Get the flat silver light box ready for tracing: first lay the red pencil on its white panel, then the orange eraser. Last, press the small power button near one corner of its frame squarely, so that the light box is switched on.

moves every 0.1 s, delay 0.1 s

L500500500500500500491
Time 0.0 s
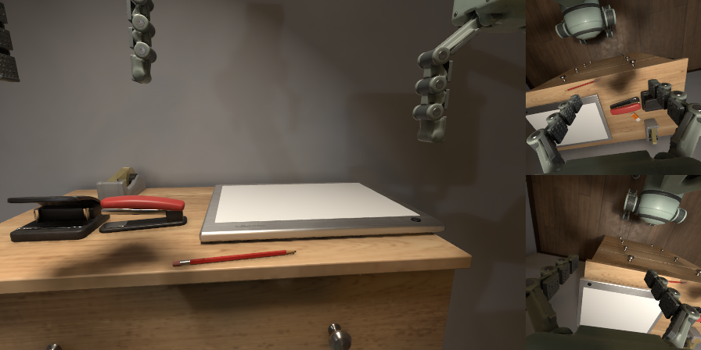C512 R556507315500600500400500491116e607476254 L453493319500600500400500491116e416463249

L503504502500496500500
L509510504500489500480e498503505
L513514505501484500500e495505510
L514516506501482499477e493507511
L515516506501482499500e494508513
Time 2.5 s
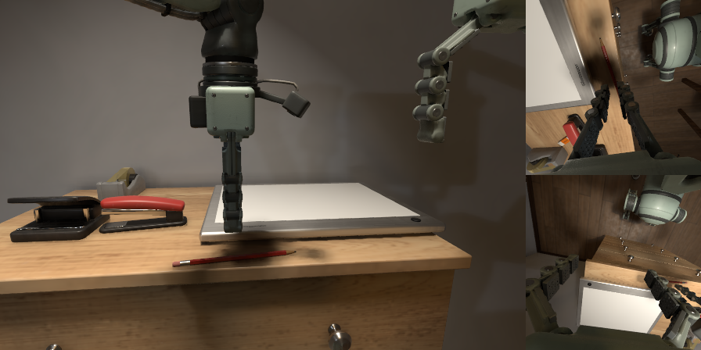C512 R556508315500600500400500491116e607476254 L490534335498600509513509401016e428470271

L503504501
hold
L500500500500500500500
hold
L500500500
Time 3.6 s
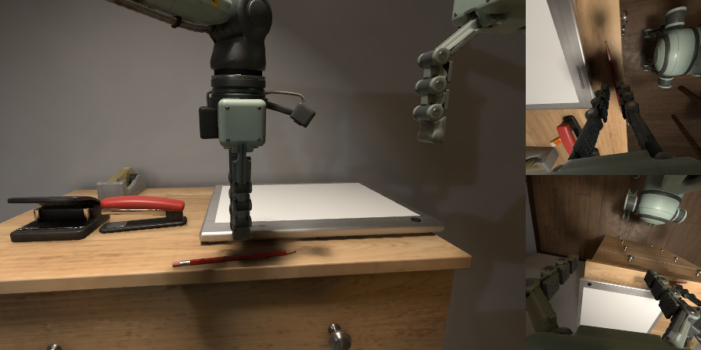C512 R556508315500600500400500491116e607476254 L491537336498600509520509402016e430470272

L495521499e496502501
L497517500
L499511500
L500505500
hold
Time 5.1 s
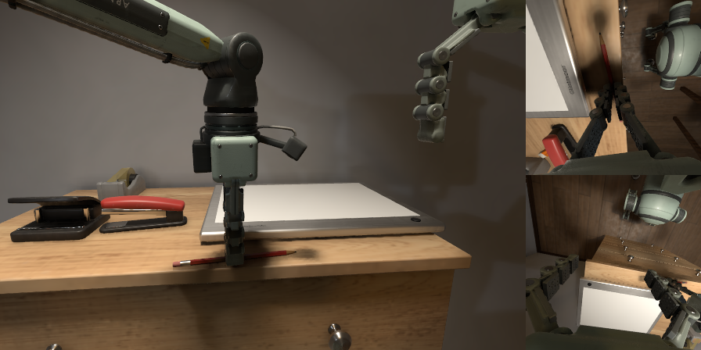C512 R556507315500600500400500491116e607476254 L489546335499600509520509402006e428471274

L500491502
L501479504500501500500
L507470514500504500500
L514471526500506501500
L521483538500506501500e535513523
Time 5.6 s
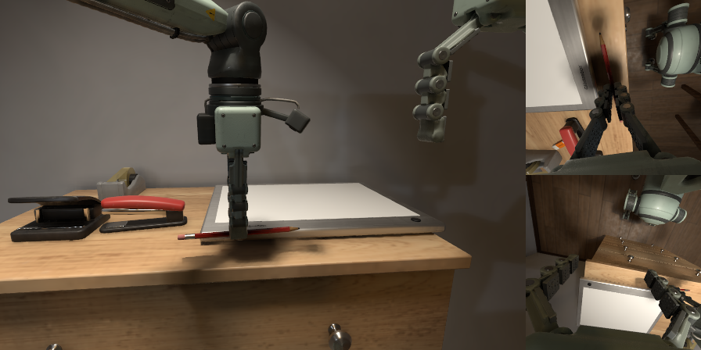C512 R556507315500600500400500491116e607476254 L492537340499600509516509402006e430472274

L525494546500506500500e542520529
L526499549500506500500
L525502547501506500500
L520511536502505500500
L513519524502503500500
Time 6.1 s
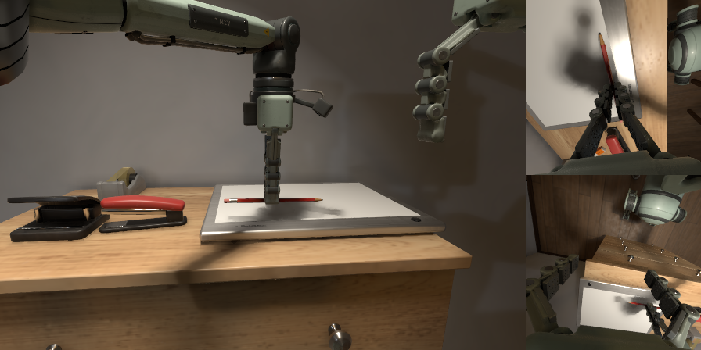C512 R556507315500600500400500491116e607476254 L505534364499600507505507400006e453485290

L506518512
L502512504
L500505501
L500502500
hold
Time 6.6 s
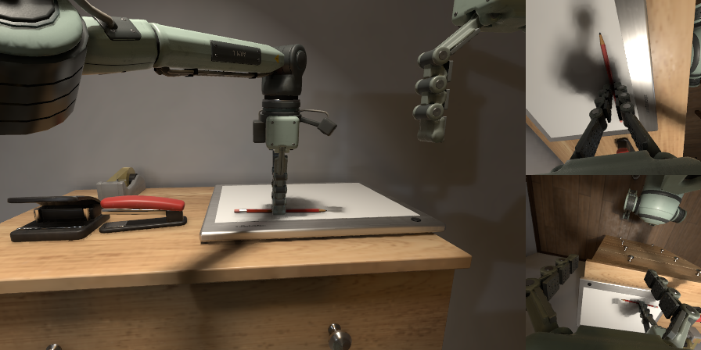C512 R556507315500600500400500491116e607476254 L507541368500600509503509400006e458491294

hold
L500500500500501500510
hold
hold
hold
hold
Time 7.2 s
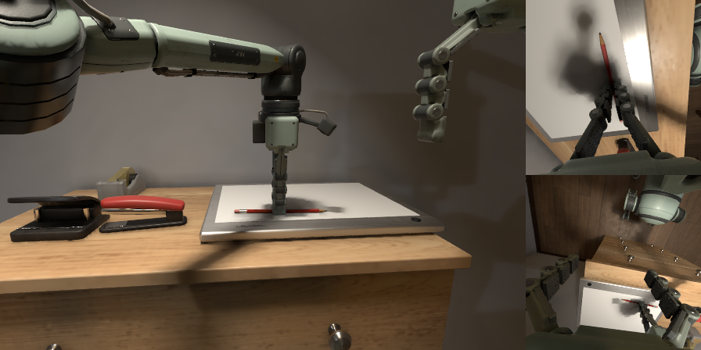C512 R556507315500600500400500491116e607476254 L507541368500600509503509400006e458491294

hold
hold
hold
L499490498500501500500
L498478497500503501500
L493466497500507502500
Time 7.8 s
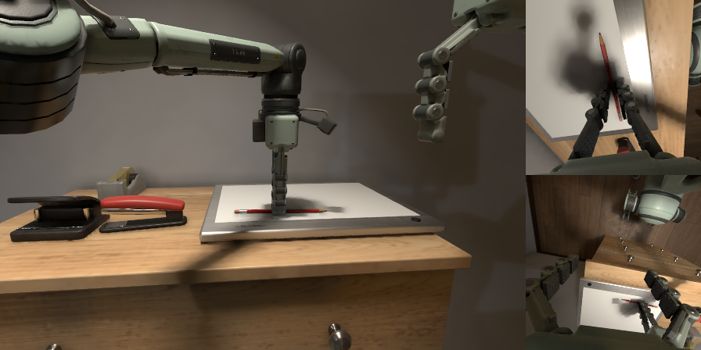C512 R556507315500600500400500491116e607476254 L507539368500600509502509400016e458491294

L486461498500512504504
L473466502501514504500
L462476507501515504508
L453487512500515505500
L450496514500515505509e479498501
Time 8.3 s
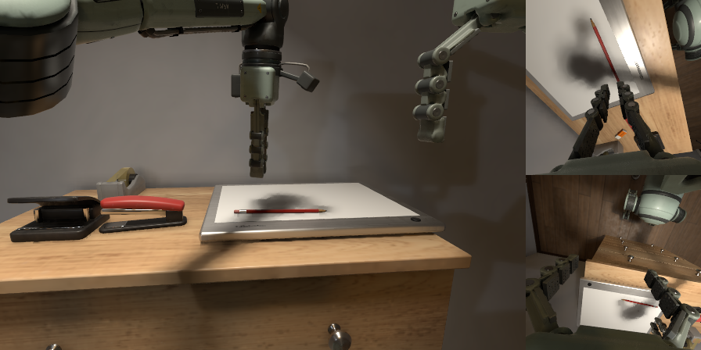C512 R556507315500600500400500491116e607476254 L495521369496599511480510403019e458488292

L450500515501515505500e476497500
L450499515501515505504e476499501
L450500515501515505500e477502502
L449500515501515505504e478503502
L449500515501515505500e481506503
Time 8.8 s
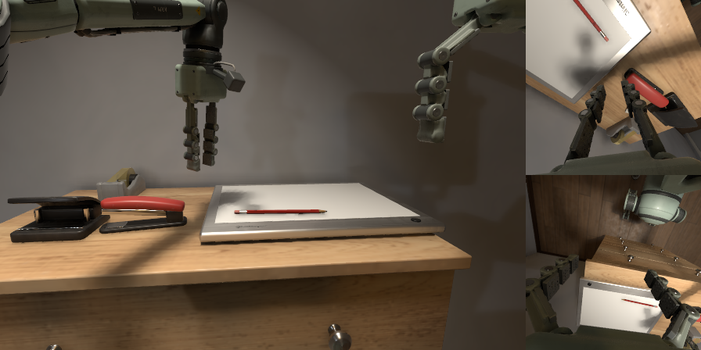C512 R556508315500600500400500491116e607476254 L467520377491599514452508413032e445488293

L450500515501515504500e483506504
L451504515500515504500
L453508515501515505500
L463519513501515505500
L473528511501514505500
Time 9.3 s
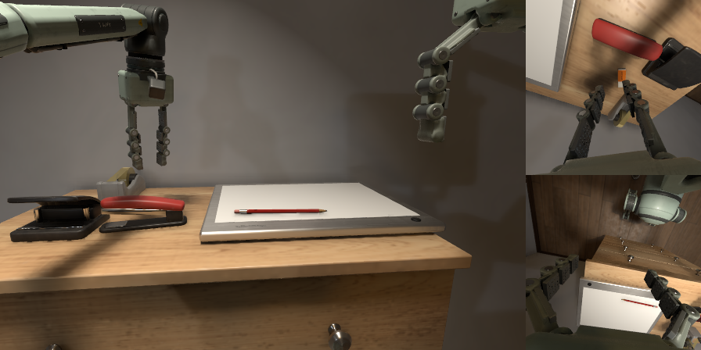C512 R556507315500600500400500491116e607476254 L440522385488598518428504431036e435493295

L486529508501510504500e473506498
L495523504501507502500e480505498
L500512501e490502498
L500502499500501500500e497500499
hold
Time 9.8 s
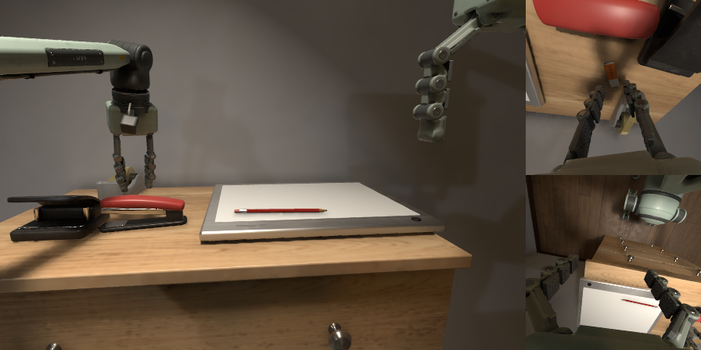C512 R556507315500600500400500491116e607476254 L432534389486597522417500444036e424495294

hold
hold
L500508500500499500500
L500517500
L500521500
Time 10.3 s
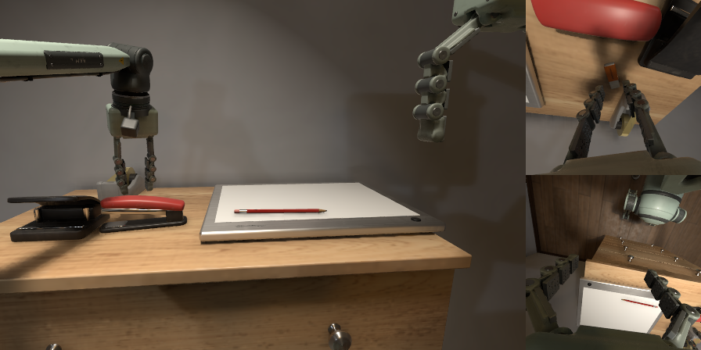C512 R556507315500600500400500491116e607476254 L432537389486597522417500444036e423495294

L500521499
L500516499500499500500
L500511500
hold
L500502500
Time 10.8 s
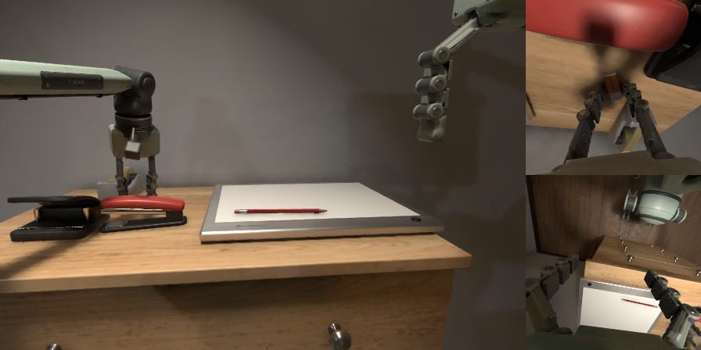C512 R556507315500600500400500491116e607476254 L432545388485597521418500443036e419497294

L500500500500500500464
hold
hold
hold
hold
hold
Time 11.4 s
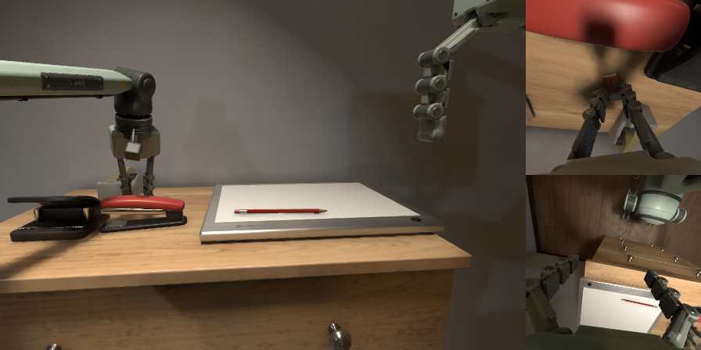C512 R556507315500600500400500491116e607476254 L432545388485597521418500443021e418497294

hold
hold
hold
hold
R502505508500500500486 L500490499500501500500
R505511518500500500461 L500478499500502500500
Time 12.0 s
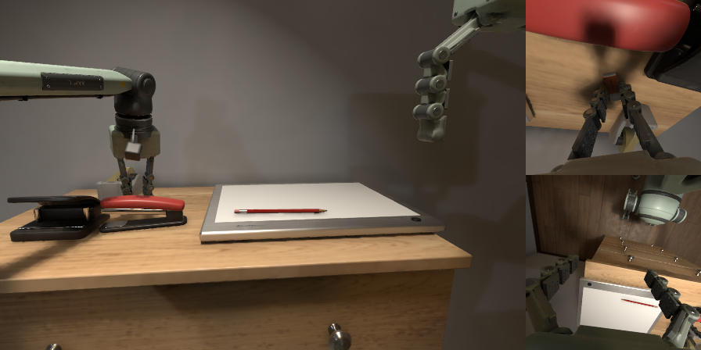C512 R556507315500600500400500491116e607476254 L432545388485597521418500443020e418497294

R508517529 L503467499500505500500
R509521537500500500460 L507460498500508500500
R510524541500500500460 L517459497500509500500
R510525542501500500460 L528465497500509500500
R511525543501500500460 L538476497500509501500
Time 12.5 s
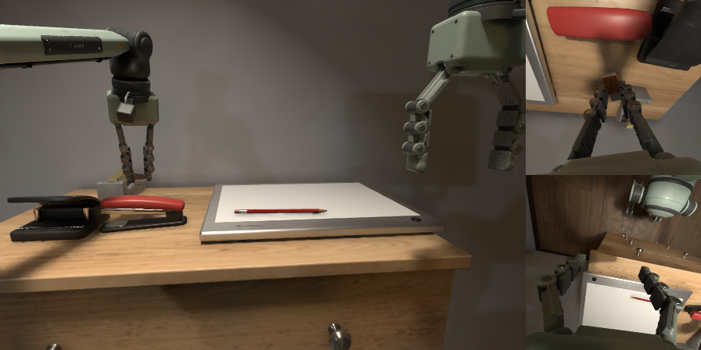C512 R560517332500600499400500491092e606478264 L436527387489597523412501453020e425493294

R510524542501500500460e493511528 L545486497500509501500
R510524541501500500460e494514529 L549494498500510500500
R510523538501500500460e496518529 L550499498500510500500
R507517530501500500467e497516523 L550501497500510500500
R505512520 L549503497500510500500
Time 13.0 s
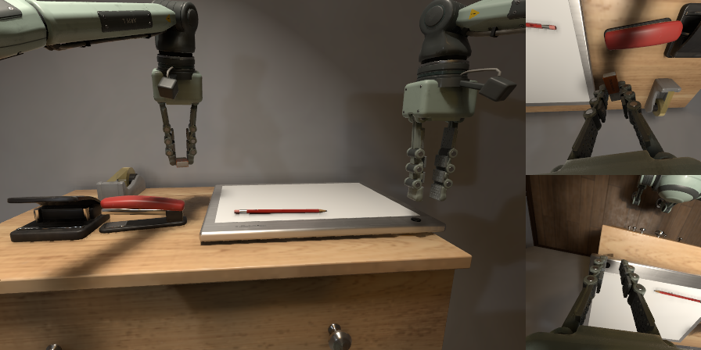C512 R566530355500600499400499491019e602486280 L461520386492596525405500470020e440491295

R502505510 L545508499500509499500
L539516501500508499500
L530525503500508500500
L520530504500508500500e499506503
R500500500 L511529505500506499500e494505503
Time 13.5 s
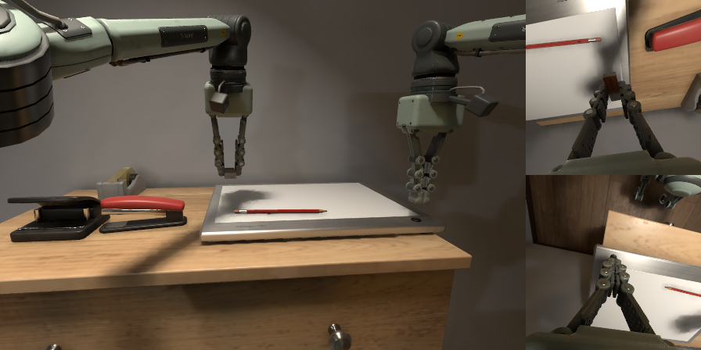C512 R567534360499600500400499491000e601488284 L484527385496597526401499487020e450495297

L505526504500504499500
L502519503
L500512501
L500505500
hold
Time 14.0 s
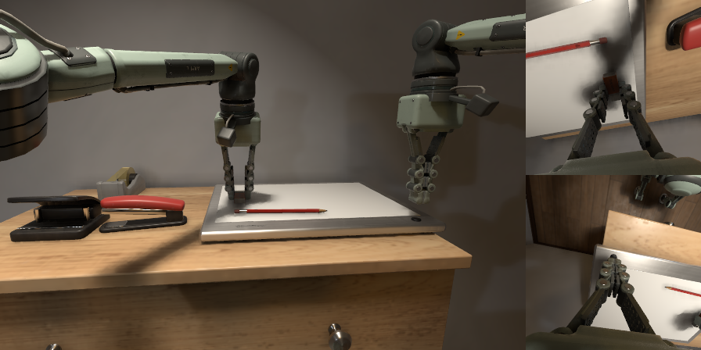C512 R567533360499600500400499491000e601488283 L487540387498597526400500493020e447497299

hold
L500500500500500500514
hold
hold
hold
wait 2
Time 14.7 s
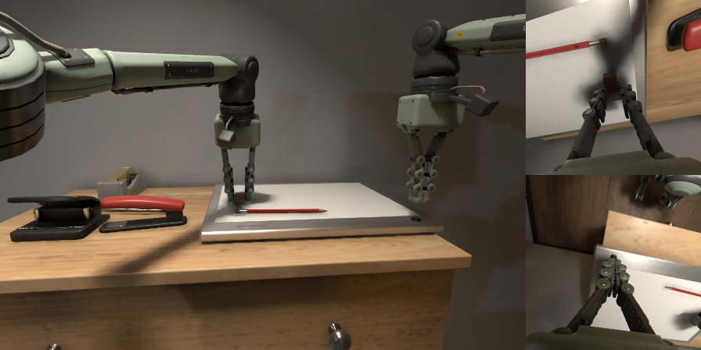C512 R567533360500600500400500491000e601488283 L487540387498597526400500493026e447497299

hold
hold
L499491498
L499481497500500500526
L498471494
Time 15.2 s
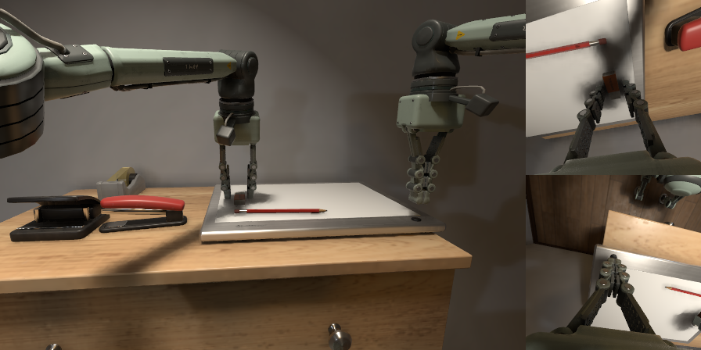C513 R567533360500600500400500491000e601488283 L487537387498597526400500493035e447497298

R500501500 L495465490500501500540
R500508500 L488466483500500500540
R500515500 L482472477500500500540
R500517500 L476484473500500500540
R500514500 L475495472499500500540e458481479
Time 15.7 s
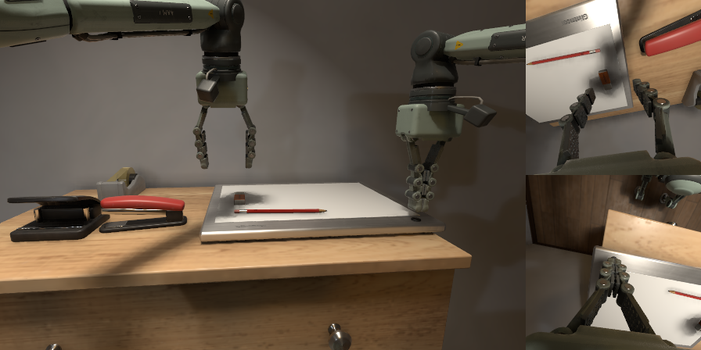C512 R567538360500600500400500491000e602489283 L481521378498596527400500494080e442488293

R499510500 L482505480499500500529
R500507500 L491511490
L497509496
L499504499
hold
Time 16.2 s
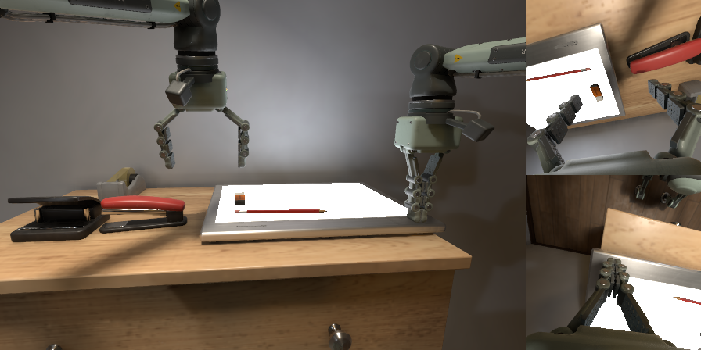C512 R567542360500600500400500491000e603490284 L474523370498596526400500493116e427483286

hold
R500502501
hold
L500500501
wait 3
R500494500500500500510
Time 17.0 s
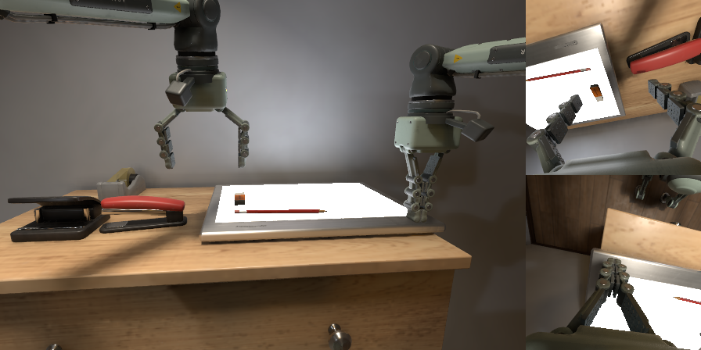C512 R567542360500600500400500491000e603490284 L474523371498597526400500493116e427483287

R500484499500500500528
R500473492
R499466484500500500540
R498468477500500499540
R498473474500500499540
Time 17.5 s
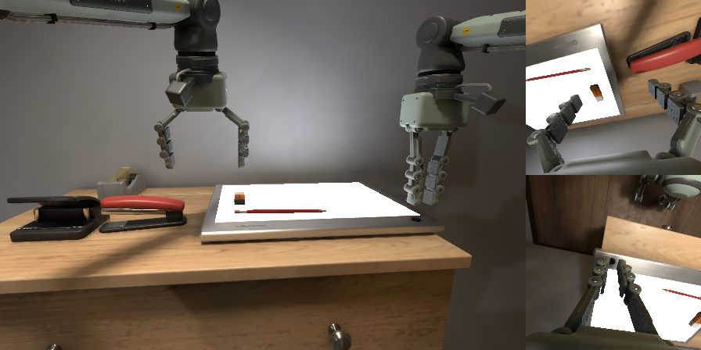C512 R567531356499600500400499491023e602487281 L474523371498597526400500493116e427483287

R499480478500500500540
R499487485500500500540 L501500500
R499495493499500500540
R500499498499500500537
hold
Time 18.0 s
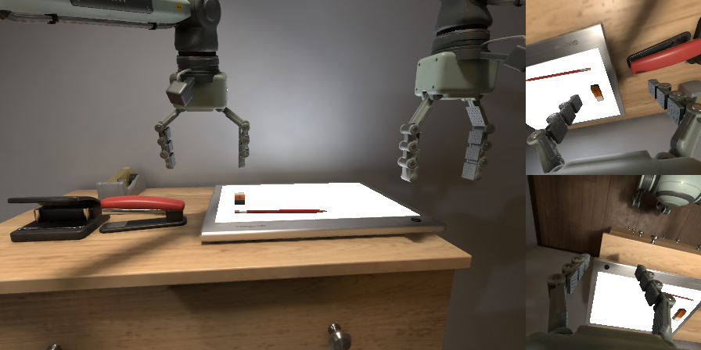C512 R566521347500600500400500491094e604483274 L474523371498597526400500493116e428483287

R500500500
hold
hold
hold
hold
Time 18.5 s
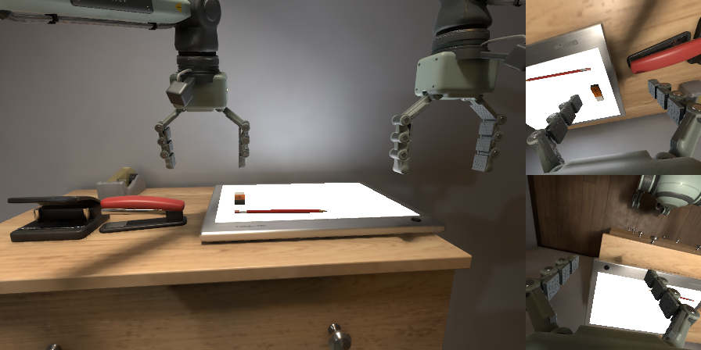C512 R566521346500600500400500491116e604483274 L474524371498597526400500493116e428483287

hold
hold
hold
hold
